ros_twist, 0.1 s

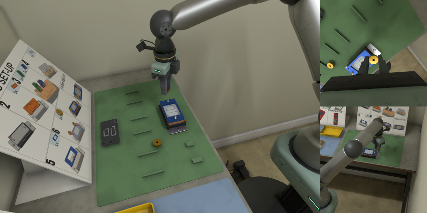R 456 -306 78, 0 -1 -100, -63 -77 0, 24. Camera 596 238 498, -15 -73 -67, -97 26 -6

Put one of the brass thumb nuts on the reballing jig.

twist: {linear: {x: 0.005, y: 0.055, z: -0.040}, angular: {x: 0.04, y: 0.03, z: 0.80}}
gripper: {position: 0.017}
